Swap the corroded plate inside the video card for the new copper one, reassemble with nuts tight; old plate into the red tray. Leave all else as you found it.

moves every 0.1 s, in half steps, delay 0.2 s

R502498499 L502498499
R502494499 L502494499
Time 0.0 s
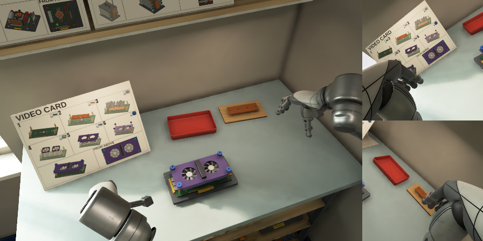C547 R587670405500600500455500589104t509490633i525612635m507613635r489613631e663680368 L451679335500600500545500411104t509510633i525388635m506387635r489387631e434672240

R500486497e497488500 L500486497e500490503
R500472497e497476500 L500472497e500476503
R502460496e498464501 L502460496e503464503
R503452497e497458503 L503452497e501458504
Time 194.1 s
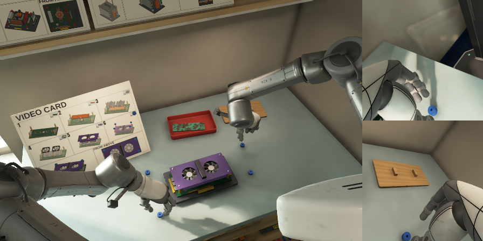C547 R557712430500600500561500579018t515526634i516575635m507546580r489544571e602604389 L475720355500600500400500506032t515474634i526425636m506425636r489456571e412612309

Rt496474502i503527502m498522543
Rt495470499i507530499m499555549
Rt497477497i508521497m498557533
Ri506510498m502540510
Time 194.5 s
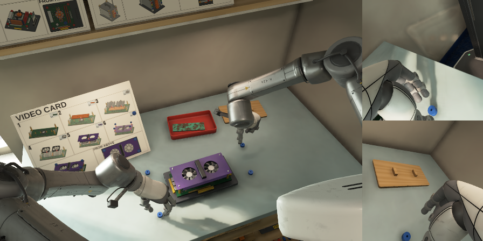C547 R557712430500600500561500579054t511507636i518597638m505557614r489544571e602604389 L475720355500600500400500506032t515474634i526425636m506425636r489456571e412612309

Rm502519500
hold
Rt500502500i501499500m501497500
R502500499t501505500i500495500m500491500
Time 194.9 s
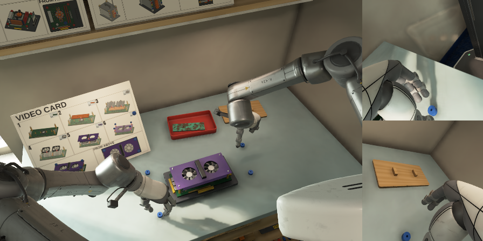C547 R557712430500600500561500579104t509490633i525612635m506610635r489544571e602604389 L475720355500600500400500506032t515474634i526425636m506425636r489456571e412612309

R503504497t501508500i500492500m500488500
R503506497t501509500i500491500m500489500
R502506496t502510500i500490500m500489500
R500506497t502510500i500490500m500489500
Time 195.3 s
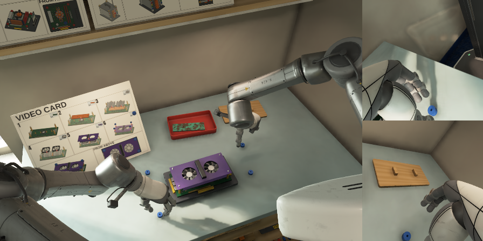C547 R557713430501600500561500579089t510497633i525605635m507601635r489544571e602604389 L475720355500600500400500506032t515474634i526425636m506425636r489456571e412612309

R502506499t502511500i500489500m500489500
R503506497t502511500i500489500m500489500
R502508496t502511501i500489500m500489500
R502510496t502511501i500490500m500490500
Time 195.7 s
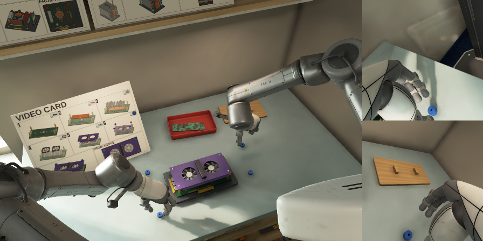C547 R557715430500600500561500579063t512510633i525591635m507587635r489544571e602605389 L475720355500600500400500506032t515474634i526425636m506425636r489456571e412612309

R503510497t502510500i500490500m500495500
R503508497t501508500i500495500m500497500
R503506497t500503500i500495500
R502506499t500502500
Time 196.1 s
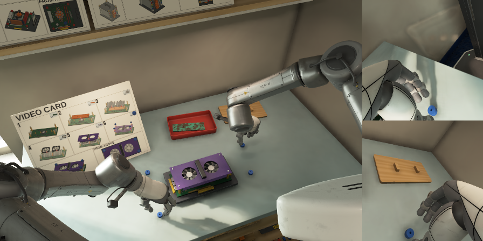C547 R557717429500600500561500579038t514523634i525578635m507576635r489544571e601607390 L475720355500600500400500506032t515474634i526425636m506425636r489456571e412612309

R500506497t500502500m500497500r500500499
R500504497t500501500m500499500r500500501
R503504497
Rm500501500r500500501
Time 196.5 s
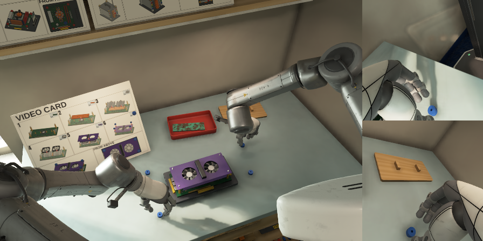C547 R557719429500600500561500579032t515526634i525575635m507574635r489544571e601608390 L475720355500600500400500506032t515474634i526425636m506425636r489456571e412612309

R503502497m500501500
hold
hold
hold
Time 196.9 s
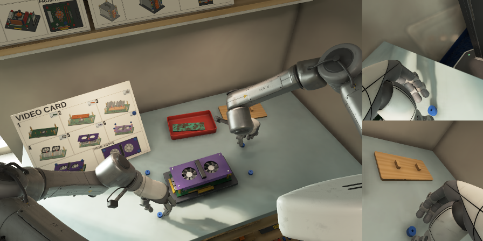C547 R557720429500600500561500579032t515526634i525575635m507574635r489544572e601609390 L475720355500600500400500506032t515474634i526425636m506425636r489456571e412612309

R500512497 L504514499
R500526497 L504528499
R502532499 L503530500
R502526499t500502500i500499500m500498500 L502524499t500498500i500502500m500503500
R502516499t501505500i500495500m500495500 L502516499t501494500i500506500m500506500
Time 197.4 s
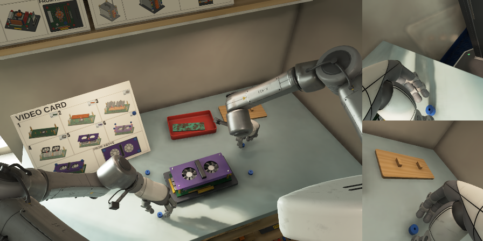C547 R557723429500600500561500579032t515526634i525575635m507575635r489544572e600611390 L475723355500600500400500507032t515474634i526425636m506425636r489456571e412615310

R502508499t501508500i500492500m500492500 L502508496t501491500i500509500m500509500
Rt502510500i500490500m500490500 Lt502490500i500506500
Rt501504500i500495500m500495500 L502498499t501496500i500506500m500506500
Rt501504500i500495500m500496500 Lt501496500i500505500m500505500
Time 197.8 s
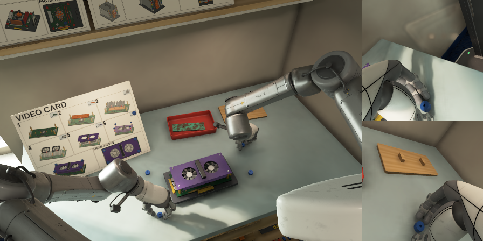C547 R557727429501600500561500579023t515531634i525570635m507570635r489544572e599614391 L475727355500600500400500506021t515468634i526431636m506431636r489456571e412618311

Rt500504499i500498499m500498499r500500499 Lt500494498i499505499m500505498
Rt501515495i499493497m500493497r500500497 Lt501485495i499507497m500508496r500500497
Rt502524490i498489495m499489494 Lt501485495
Rt502525489i498488495m499488494r500500497 Lt501485495i499507498r500500497
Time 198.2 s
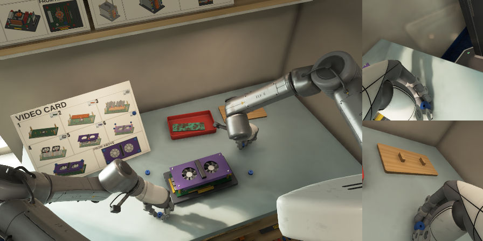C547 R557727429500600500561500579011t516536634i526564635m507564635r489544572e599614391 L475727356500600500400500506010t516463634i526437636m507436636r489456571e412618311

Rt502524490i497487495m499488494r500500497 Lt501484494i498507497m499508496r500500497
Rt502522491r500500497 Lt501483494i498508497r500500497
R503492497t502522491i497486495r500500497 L502488499t501483494i498509497m500509496r500500497
R503484497t502523490r500501497 L502476499t501483494r500499497
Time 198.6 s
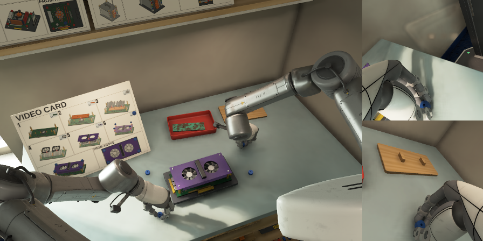C547 R557727429500600500561500579006t517540633i526563635m506562634r489544568e599614391 L475727356500600500400500506007t517461634i526437635m507437635r489456567e412618311

R500478497t501523490r500501497 L507462502500498500500t501483494r500499497
R499476496500498500500t501523490r500501497 L513452507500490500500t501483494r500499497
R494468492500486500500t501523491r500501497 L522444521500462500500t501484494
R486460486500474500500t501522491 L531442529500436500500t501485495i499508497m499508497r500499498
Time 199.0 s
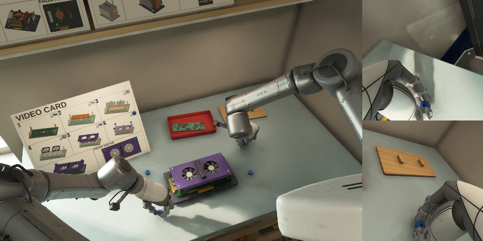C547 R557724429500600500561500579006t517540633i525563635m506562634r489545564e599612391 L476722356500600500400500506007t517461634i525438635m507437635r489456563e412615310

R478458476500460500500t501523491r500501498 L533452528500422500500t501485495
R472460471500448500500t501523491m500489495r500501499e512454490 L529464523500418500500t501483494i498509497m499509496r500498499
R470466470498442501500t501522491e512460490 L525474521502416499500t501482493m500510495
R469470471498442501500t501522491i498487495 L522478521503416500500t501481493
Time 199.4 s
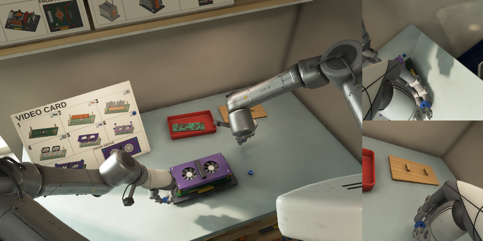C547 R554717426501600500545500589006t517540633i525563635m506562634r489546561e602605389 L481711362500600499406499465007t517461634i526438635m506437635r489454561e413605308

R468474470500442503500t500522491i498488495 L522482518503416500500t501482494m500509496e532470533
R470478470501442502500t500521491m499490495 L521484516501416502500t501483494e520500530
R469482468500442500500t500520492i497489496 L518488516501416502500t500483494e511530532
R468482470498442501500t500520492m499490496 L514492511500416503500t500485495i499508497m499508497e521534545
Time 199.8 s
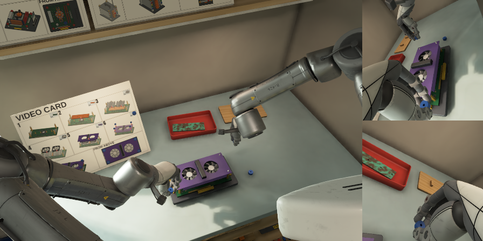C547 R546710420500600500502500600007t517540633i526563635m507562634r489546560e605596387 L486706367501600499446500416007t517461634i525438635m507437635r489453560e418596312

R468484470498442501500t500522491i497488495m500489495 L516492510500416503500t500486495e547520565
R468486470498444501500t500522491i498487495 L519494510501416504500t500487496i499507498m500507497e565508576
R470488470500444503500t500522491 L519496513501416504500t500487496e577504579
R472492471500446503500t500521491 L517500512500418503500t500488496i498506498m500506497e579504572
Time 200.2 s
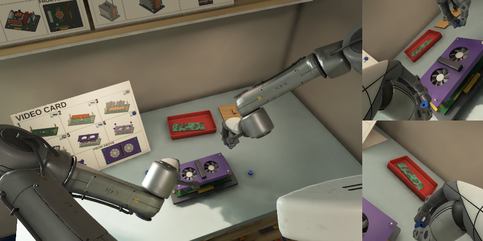C547 R539706413501600500458501591007t517540633i525563635m506562635r489546560e608591385 L489704370502600499507499400007t517461634i526438635m506437636r489453560e423600321

R475496476498456501500t500521491m499490495 L516502510500422503500t500489496i498505498e577508564
R482504481498468501500t500520492i497488496 L512508508501432504500t499491497i499504498m500505498e570514554
R490508490498482501500t499520492i497489496 L508514504500456503500t499491497m500504498
R496512495t499520492 L506518501500480503500t500487496i499506498m500506497
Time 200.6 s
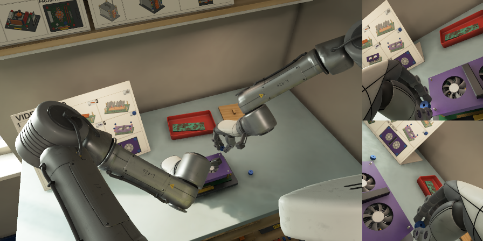C547 R532705407501600500426501568006t517540633i526562635m507562635r489546560e605587384 L492704373502600500564499423008t517461634i526438635m506437635r489453560e439601335

Rt499520492i498488495 L503514500t500484494i498508497m499508496
R500502497t499520492 Lt500482494i498509497m499509496
Rt499520492 L502498496t500482494
Rt499520492 Lt500481493i498510497m500510496
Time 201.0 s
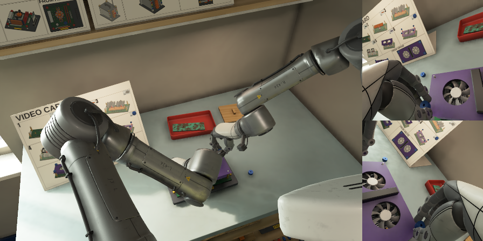C547 R531707406500600499421501561006t517540633i525563635m506562634r489546560e604588384 L493707374500600500579500438007t517461634i526438635m507437635r489453560e445604340

Rt499521492 L500498497500498500500t500485494i498509497m500508496
Rt499521491 Lt499489496i499506497m500506497
Rt499521491 Lt499491497i499506498
R499500498t499521492 Lt499490497i499505498m500505498
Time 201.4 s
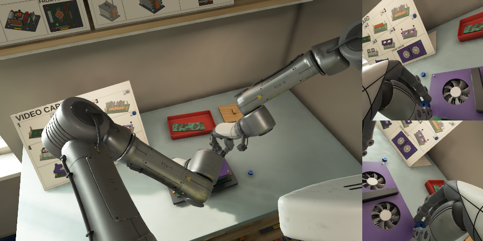C547 R531707406500600499421501562006t517540633i526562635m506562634r489546560e604588384 L494707374500600500579500439007t517460634i526438635m506437635r489453560e445604341

Rt499522491i497487495m500490495 Lt499486495i498506498m500506497
Rt499522491m500489495 Lt499486495
Rt499522491 Lt499486496i499507498
Rt499522491m500490495 Lt499486495m500507497
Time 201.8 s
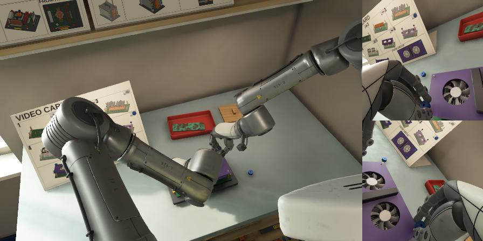C547 R531707407500600499421501562006t517540633i526562635m506562634r489546560e604589384 L493707374500600500579500439007t517461634i526438635m506438635r489453560e445604341

Rt499521491 L500500500t499484495i499508497m500508497
R501500494t498521491i497488495 L499502498t499486495m500507497
R501502494t498521492 L499502498t499487495i498507497
R500502497t498521491 L499502498t498488496i498506498m500506497
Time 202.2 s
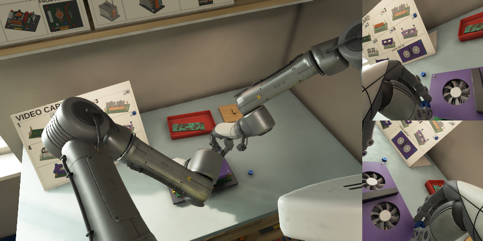C547 R531707406500600499421501562006t517539633i526562635m507562634r489546560e604589384 L493708374500600500579500439007t517461634i526438635m506437635r489453560e445605341

R500504497t499523491i498487495 L499502498t498489496
R500506497t499523491 L499504498t498487496
R500506497t498523491 L502506499t498486495i499507497m500507497
R502506499t498523491 L502506499t498486495
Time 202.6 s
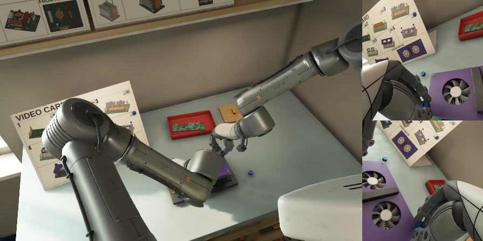C547 R531708406500600499421501562007t517539633i526562635m507562634r489546560e604590385 L493708374500600500579500439007t517461634i526437635m506437635r489453560e445605341

R502504499t498522491 L500504497t498486495
Rt498522491m499491496 Lt498485495i498507498
Rt498522491i497488495 Lt499483493i498509497m500509496
Rt498522491 Lt499482493
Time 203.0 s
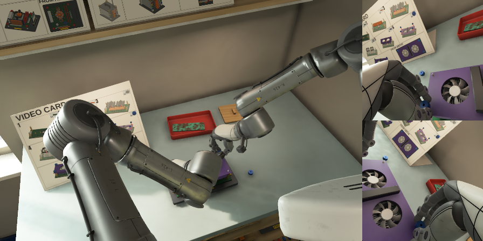C547 R531709406500600499421500562006t517539633i527562635m507561634r489546560e604591385 L493710374500600500579500439007t517461634i526438635m506437635r489453560e445607341

Rt498522491 Lt499483494
Rt498523491m500490496 Lt498483494
R502500499t498523490 Lt498483494
R503500500t498523490 Lt499483494
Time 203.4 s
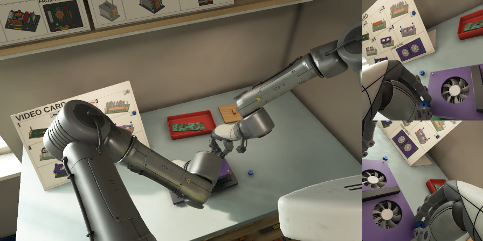C547 R531709406500600499421500562006t517539633i527562634m506561634r489546560e604591385 L493710374500600500579500439007t517461633i526438635m507437635r489453560e445607341

R503500500t498522491 Lt499483494
R503500500t498521491m499490495 Lt499482494
R502500499t498521492 Lt499482494
Rt498520492 L502498499t499480493i498509497
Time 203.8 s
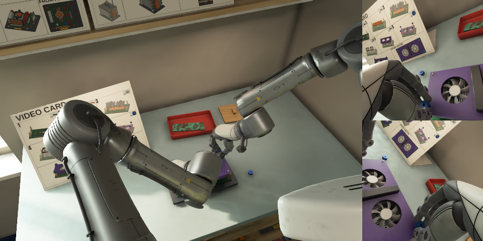C547 R531709407500600499421501562006t517539633i527562635m507562635r489546560e604591385 L493710374500600500579500439007t517461634i526438635m507437635r489453560e445607341

R500500497t498520492m500491495 Lt499481493
R499500496t498520492 Lt498482493i498508497
Rt498521492 Lt498484494m499508497
R502500496t498522491i496488495 Lt498485495i498507498
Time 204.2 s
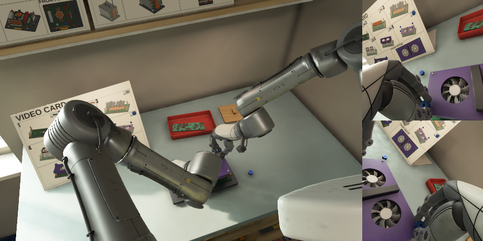C547 R531710407500600499421501562006t517539633i527562635m506561634r489546560e604591385 L493710374500600500579500439007t517461634i526438635m507437635r489453560e445607341

Rt498523491i496487495m499491496 Lt498486495m500507497
Rt498523491 Lt498486495
Rt498523491 Lt498487495i499506497m500506497
R500498497502508499500t498522491 L500498497500508500500t497489496i499505498m500505498
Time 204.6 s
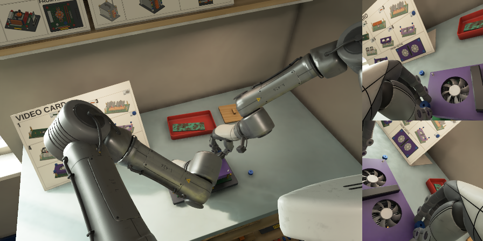C547 R531710407500600499421501562006t517539633i526563635m507561634r489546560e604591385 L493710374500600500579500439007t517461634i526438635m506437635r489453560e445607341

R500498497502550499500t498522491e506530511 L500498497500550500500t497489496e449520472
R499498496500594500500t498522491e487544516 L499498498502594499500t498485495i498507498m500507497
R497498497500614500500t497521491 L499498498500614497500t498481493i498509497m500509496
R497498497502618499500t497521492e421536507 L499498498500618497500t498480493e420488423
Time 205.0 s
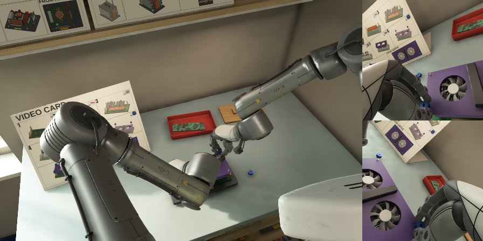C547 R531710407500600499432501573006t517539633i525563635m506561634r489546560e605594386 L493710374499600499568500427008t517461634i526438635m507437635r489453560e441608339

R497498497502618499500t497521492i498487495m500492496 L500498497500618497500t498481493
R499498496502618499500t497521492 L500498497502618499500t498482493i499507497m499507496e447482438
R500498497500618497500t497520492i497488495 L502498499500620497500t498483494m499507497
R499498498499618498500t497519492 L502498499500620497500t498483494i499506498
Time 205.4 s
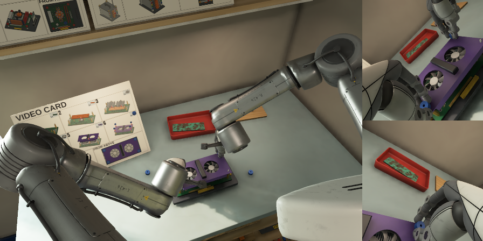C547 R531710406499600500513501599006t517539633i526562635m506561634r489546560e592602388 L493710374499600499487499401007t517462634i525439635m507438635r489453560e424606324

R500498500500618500500t496518493m500493497 L503498500500618497500t498480493i498507498m500507497
R502498499500618500500t496519493i498488495 L503498500499618498500t498479492i498508497m500508496e529506536
R502498499500616500500t497521492i498487495m500492497 L503498500497616500500t498479492m500508497
R500498500500618500500t497517494i498490496m500494497 L503498500497618500500t498485495i499506498m500505498
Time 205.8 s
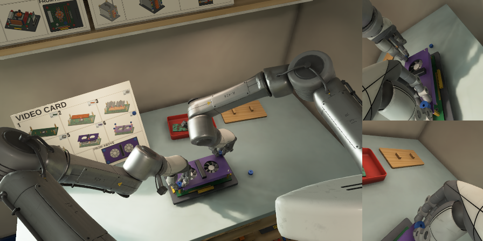C547 R530710407500600500586500551007t517539633i525563635m506561634r489546560e580613388 L493710374499600501414500449007t517462634i526439635m506438635r489453560e422602320

R500498500500616500500t499506498i499497499m500498499 L506498501497618500500t499496499i499502499m500502499e559540566
R502498499500608500500t500499500i499501500m500500499 L504498499498610501500t500501500i500501500m500500499
R503498497498566501500m500501500 L503498500497568503500t500501500i499500500e545528543
R503498497498522501500t500499500i499500500 Lt500501500i500499500m500499500
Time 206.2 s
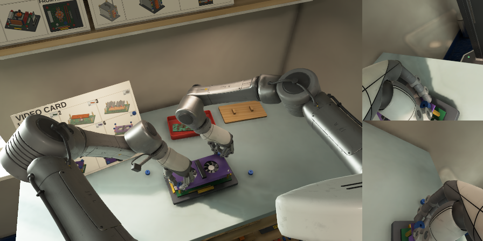C547 R530710407501600500593500464008t517539633i526563635m507562635r489546560e577626388 L493710374501600501406500535008t516462634i526438635m506438635r489453560e432607331

Rt500499500i500501500m500501500 Lt500501500
R500498497501492502500t500498500i500503500m500503500 L500496497500492500500t500503499i500498499m500497500
R502498496501450502500t499494500i500506500m500507500r500499503 L502496499500450500500t499506500i500493500m500492500r500501503
R502498496500406500500t499495500i500506499r500499506e477454493 L503498497500406500500i500493500m500491500r500503507
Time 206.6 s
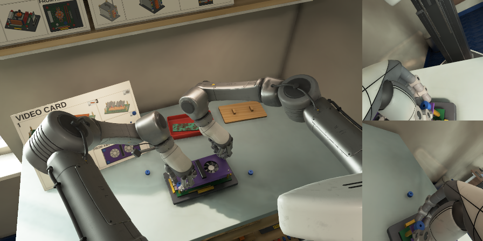C547 R530710407500600499579499439012t516536634i525565635m507563635r489546560e578630388 L493710374500600500421500561011t516464634i526436635m506437635r489453560e437609336

R499494496502386499500i500503500r500499506 L501498494500386500500t499503501m500495501r500503507
R501494494502380499500r500499506 L499496493502382499500m500499500r500502507
R503498495500380500500r500499505 L502496496502382499500
R506498498500382500500r500499504 L506496501502382499500r500500503
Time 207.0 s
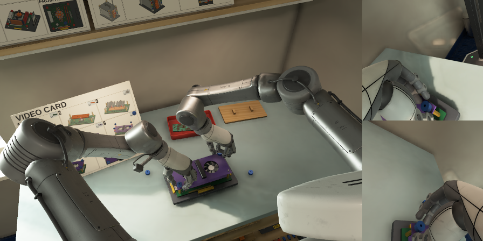C547 R530710407500600500600500492023t515531634i525571635m507570635r489545565e576621388 L493710374499600499400499507025t515470634i526430635m506428635r489456566e427606327

R506498501500384500500 L507496499503382500500e498482488
R506498501500384500500 L504496499503380500500
R503496497501382502500e560452501 L502498496501380502500e507532518
R503494497501382502500 L502498496501382502500
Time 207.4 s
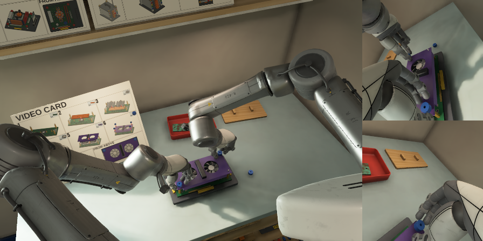C547 R530710406500600499568500574023t515531634i525571635m507570635r489544571e582609388 L493710374501600499432500427025t515470635i526429635m506429635r489456571e423601320

R503496497501382502500 L501502494500382503500e553528565
R504498499498384501500i500499500m500499500 L506500498501382504500t501497500m500501501
R506500501498382501500t500503500i500496500m500496500e569472493 L507500499499382506500t501494500i500503501m500504501e588520580
R506500501500392503500 L505502496499392506500t501494499e585516567
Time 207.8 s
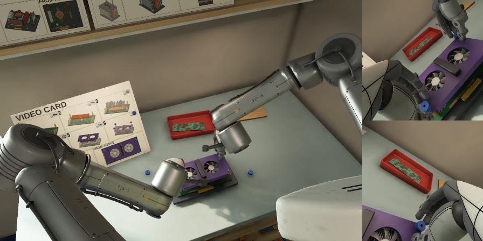C547 R530710406501600500484500599023t515531634i525571635m507570635r489544571e597600388 L493710374502600499516499401025t515470635i526429635m506429635r489456571e428607327

R504496499500432503500i500496500m500496500 L503498495501432504500t501495500i500505500m500506500
Rt500503500i500496500m500497500 Lt500499499i500502499m500502499
Ri501500500m500500501 L499498496500496503500t501493498i499504499m500504498r500500499
R499498498t500503501i500501500m500501500 L500498497t501484495i499507498m500508496r500500497
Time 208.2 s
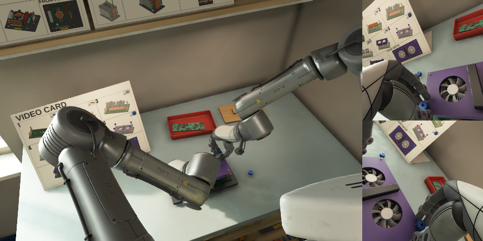C547 R531710406501600500422501562017t516534634i525567635m507566635r489544571e605593386 L494710374501600500578499437015t516464634i526432636m506432636r489456571e442610340

Rt500501500i500498500m500499500 Lt502478491i498511496m500511495
Rt501510497i499492498m500493497r500500498 Lt501484494i499508497m500507497r500500497
Rt502520492i498487496m499488495r500500497 Lt501483494i499509497m500509497r500500497
R500500497500502500500t502523490i498487495m499487494r500500497 L500498500500504500500t501483494r500500497
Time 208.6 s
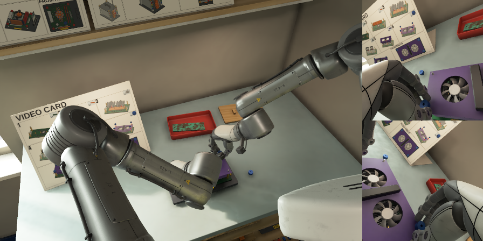C547 R531710406501600500421501562014t516536634i526566636m507566635r489544571e605592386 L493710374500600500579500439008t517460633i525435635m507436634r489456569e443610341

R500500497500540500500t502522491r500500497e508528509 L500498500500540500500t501480493i498510497m499510496r500500497
R499498496500588500500t502521492r500500497e494546515 L500498500500588500500t502480492r500499497e441488455
R497498497500612500500t501521492m500490496r500500497 L499498498500612497500t501481493i498508497m500508496r500499497e421486435
R496498498502618499500t501518493i497490497m500491496r500501497 L497498497500618497500t501485494i499506498m501506497r500499497
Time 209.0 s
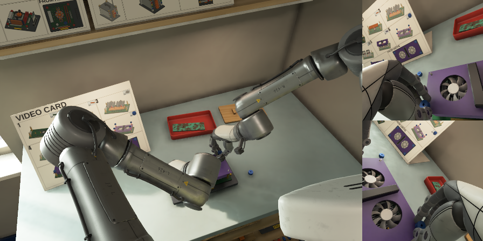C547 R531710406501600500429501571007t517540633i526562635m506563634r489544567e606595387 L493710374500600499571500429007t517460633i526437635m507437635r489456565e441610339

R496498498502618499500t501516494i498492497m500492497r500501497 L499498496500620497500t500487496i500504499m501504498r500499498
R497498497502618499500t500513496i498493498m500494498r500501497 L500498497500620497500t500489496i500503499m500504498
R499498498502618499500t500510497i499494498m500495498r500501497e418546497 L502498499500618497500t500490497m500503499r500498499
R500500500502618499500t500507497i499495498m500496498 L502498499500618497500t500490497i499502499
